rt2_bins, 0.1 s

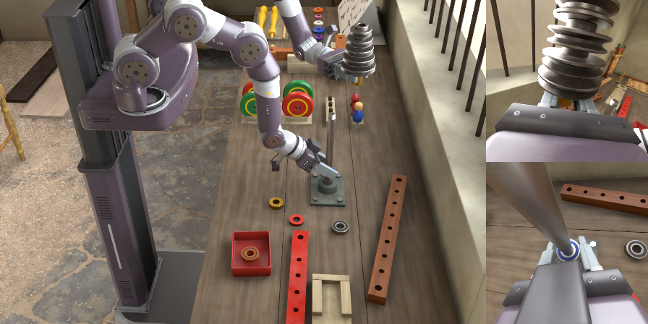R 535 -71 887, 73 18 -65, 24 -97 0, 45. L 609 56 1124, 67 -74 0, -74 -67 0, 30. Base. Camera 447 -1319 1869, -10 79 -61, 99 9 -5

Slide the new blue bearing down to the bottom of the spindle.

0 128 128 125 128 128 128 160 128 128 128 128 128 128 254 128 128 128
